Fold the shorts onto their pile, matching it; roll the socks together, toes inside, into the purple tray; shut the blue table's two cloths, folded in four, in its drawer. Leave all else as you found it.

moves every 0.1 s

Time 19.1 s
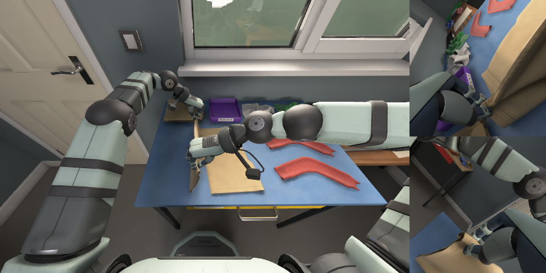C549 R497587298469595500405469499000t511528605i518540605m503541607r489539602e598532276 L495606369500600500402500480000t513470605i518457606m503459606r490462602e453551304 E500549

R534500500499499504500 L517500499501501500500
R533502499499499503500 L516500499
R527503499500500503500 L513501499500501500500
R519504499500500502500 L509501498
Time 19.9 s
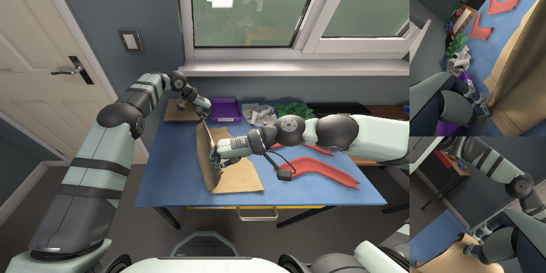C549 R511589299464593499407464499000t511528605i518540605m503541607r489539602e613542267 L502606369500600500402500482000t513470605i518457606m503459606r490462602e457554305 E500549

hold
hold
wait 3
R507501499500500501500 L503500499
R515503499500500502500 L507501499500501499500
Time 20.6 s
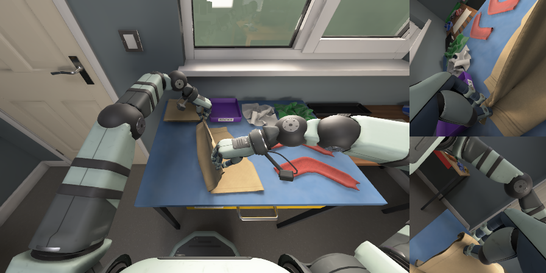C549 R513589299464593499407464499000t511528605i518540605m503541607r489539602e614542267 L503606369500600500402500482000t513470605i518457606m503459606r490462602e457554305 E500549

R525507499500500504500 L512503499
R530511498500499505500 L514505499
R532515498500499505500 L515507499501501500500
R530518498500499504500 L514508499
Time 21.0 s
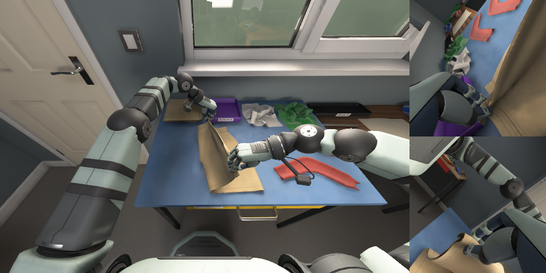C549 R525594299457590499410457498000t511528605i518540605m503541607r489539602e622553259 L509609370500600500401500484000t513470605i518457606m503459606r490462602e459558306 E500549

R528521499500500504500 L513510499500502500500
R525524499500500504500 L511511499
R523527499500499505500 L509514499
R521529498499499505500 L509514500501501500500
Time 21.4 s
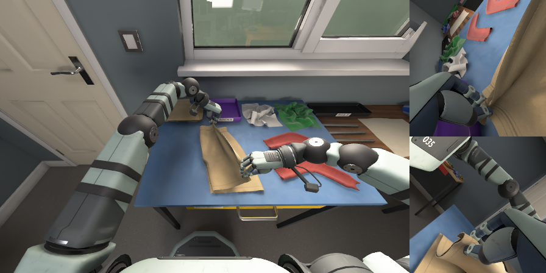C549 R536605300450587499413450497000t511528605i518540605m503541607r489540603e627565251 L514614370500600500401500485000t513470605i518457606m503459606r490462602e462564306 E500549

R518531498499499504500 L507515500
R514531498500500504500 L505516499501501500500
R509527498500500503500 L502513499
R506521498499500502500 L500510499500501499500t503467483
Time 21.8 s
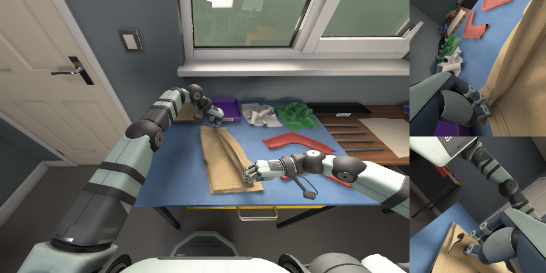C549 R541615300445584499416445497000t511528605i518540605m503541607r489540603e629571248 L517620370500600500401500487000t514470605i518457606m503460606r490462602e464568307 E500549

R502511497499499501500
R500504498 L498501499
hold
hold
L497499499
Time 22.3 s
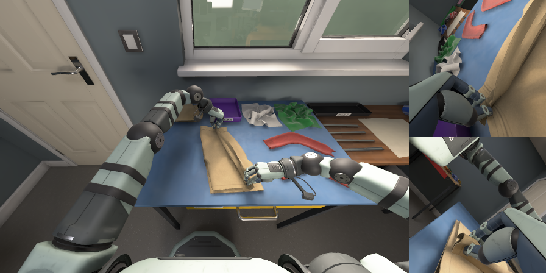C549 R541618300444583498417444497000t511528605i518540605m503541607r489540603e628571249 L517621370501600499401501487000t514470605i518457606m503460606r490462602e464570307 E500549

hold
R499502497500500494500 L498501498501499501500
R499504497500500488500 L498502497501497501500
R499504496500500485500 L498502496501497500500e503497499
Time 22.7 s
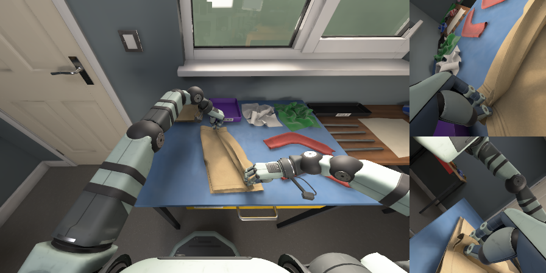C549 R542620299453588499412453496000t511528605i518540605m503541607r489540603e628570250 L517622369500600500401500485000t514470605i518457606m503460606r490462602e464569306 E500549

R499505496500500484500e497489510 L498502496501497500500e502498499
R499505497500500484500e496487511 L498503496500497500500e503496500
R500506497499500485500e495482513 L498502496500497500500
R499505497499501485500e492480515 L498502496500497500500
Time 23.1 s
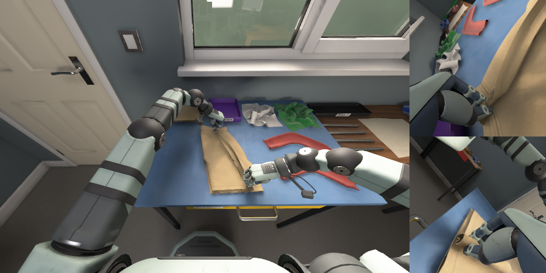C549 R542622299472596499404472496000t511528605i518540605m503541607r489540603e626564254 L518623368500600500402500481000t514470605i518457606m503460606r490462602e466566306 E500549

R499505497500501485500t506535483 L498502496501497501500
R499503497500500490500
R500502497
hold
hold
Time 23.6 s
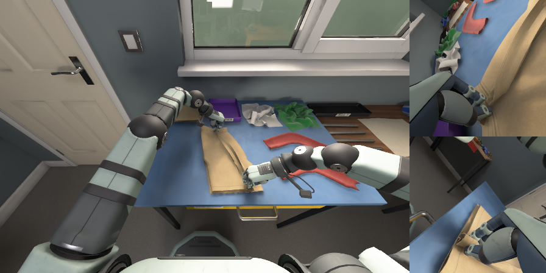C549 R542623299482598500402482496000t510528605i518539605m503541607r489540603e624559258 L518624368499600501402499479000t514470605i518457606m503460606r490462602e468562305 E500549

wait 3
R501500498t506531486i497485492m502490494r500501500 L499500499t503470486i498518492m501508495r500498500
R502500498499501498500t504513495i499501499m500506499r500508501 L500499499500499500500t500489495i499499499m500494499r499491501
R502500498499501497500t503488500i501522502m501521499r498525501 L500499499t499514500i500481501m500475502r498471502
R502499499500500497500t503477500i501528501m501525499r499529500 L501499498500499499500t499523500i500472500m501472501r500470500
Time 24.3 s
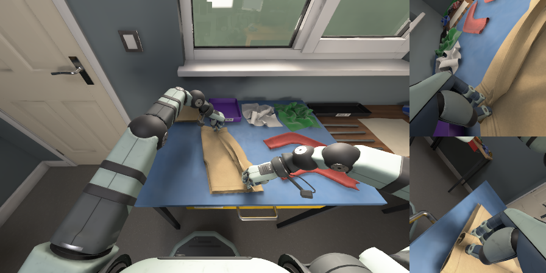C549 R543623298484599499401484497004t511530604i518546605m502549606r488550604e624559258 L518624368499600501402499478006t513470604i517452607m502451606r488450604e468562305 E500549

R502499500500500497500t503473500i499525500m502523499r501521498 L501499498500499499500t499527500i500474497m501480499r500478499
R502498500t501485500i499515499r502510498 L502498497500499500500t500515499i500486498m501489498r502491498
R502498499500500498500t500495499 L502498497500499500500t500505499i500496499r501496499
R502498499501500498500t499500500 L502498498500499500500
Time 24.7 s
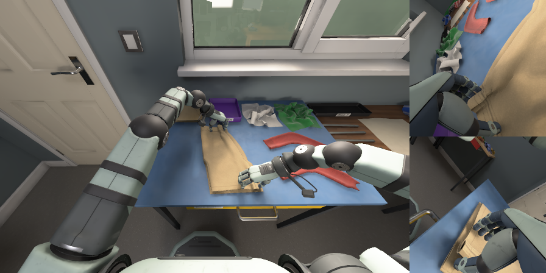C549 R544623298486599499401486497052t513506604i518570606m503571605r489571602e624558257 L519623368499600500403500477052t513494604i517428605m503430605r489429603e469562304 E500549

R502499499500500498500r500501500 L501499498500499500500
R501499500500500498500 L501499498
R501499500500500498500 L501498498500499499500
R502498499500500498500 L501498498
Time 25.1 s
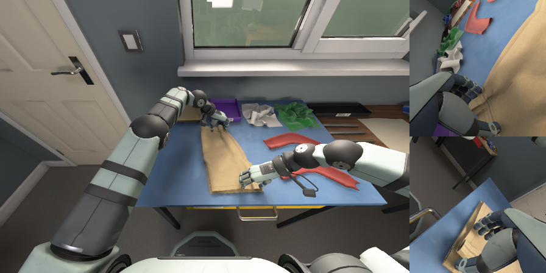C549 R546623299489599499401489497053t512507604i518572605m504572605r489572602e624557258 L520623368500600500403500475053t512494604i517428605m503428605r490428602e470562304 E500549

R502498499500500498500 L501499498500499500500
R502498499500500498500 L502499498500499500500
R502499499500500498500 L502499498500499500500
R502499499500500498500 L502498498500499500500
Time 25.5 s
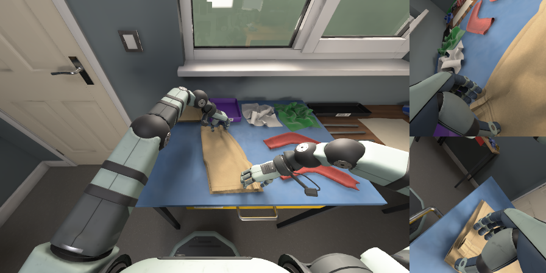C549 R547622298492600499400492497053t512507604i518572605m504572605r489572602e624557257 L521623368500600500403500474053t512494604i517428605m503428605r490428602e470561304 E500549

R502499499500500498500 L501498498500499500500
R502498499500500498500 L501498497
R502498499500500498500 L501499497500499500500
L502499498
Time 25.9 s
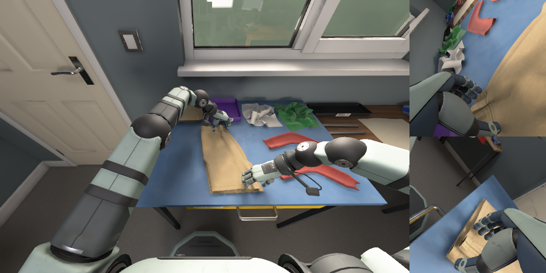C549 R548622298495600499400495497053t512507604i518572605m504572605r489572602e623556257 L522622368500600500404500473053t512494604i517428605m503428605r490428602e471561303 E500549

R500499499500500499500 L501499498500499499500
hold
hold
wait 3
R498499499 L497499498
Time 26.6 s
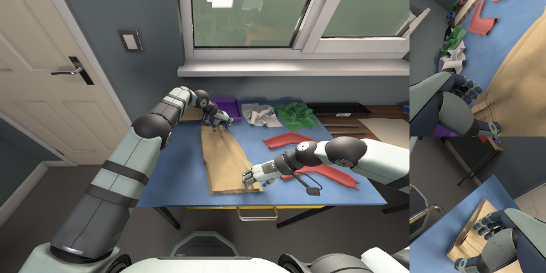C549 R548622298496600499400496497053t512507604i518572605m504572605r489572602e623555258 L523622368501600500404500472053t512494604i517428605m503428605r490428602e471560303 E500549

hold
hold
hold
hold
Le498498500
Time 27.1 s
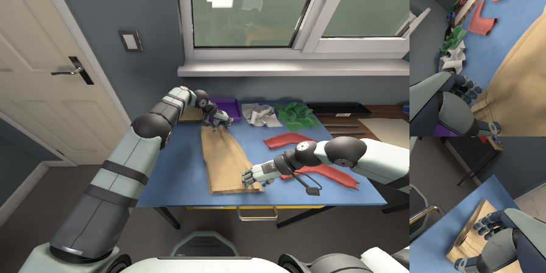C549 R548622298496600499400496497053t512507604i518572605m504572605r489572602e623555258 L522622368501600500404500472053t512494604i517428605m503428605r490428602e471560303 E500549

L499499499e494492500
Le492490500
Le491491500
Le491493500
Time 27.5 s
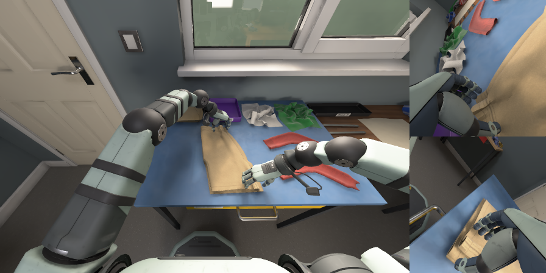C549 R548622298496600499400496497053t512507604i518572605m504572605r489572602e623555258 L523622368500600499404500472053t512494604i517428605m503428605r490428602e469556303 E500549

Le490495501
L499499499e490497502
Le490499502
L499500499e490502503
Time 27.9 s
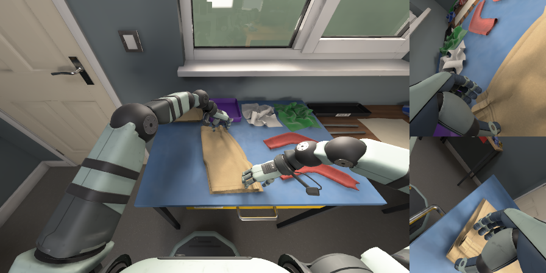C549 R548622299496600499400496497053t512507604i518572605m504572605r489572602e623555258 L522622368500600499404500472053t512494604i517428605m503428605r490428602e464553303 E500549

R500500499 L500500499e490505503
R502500498501500499500 L502500499501499499500e495504502
R506501497 L505500500501497498500
R511502496501500498500 L509500501501496498500
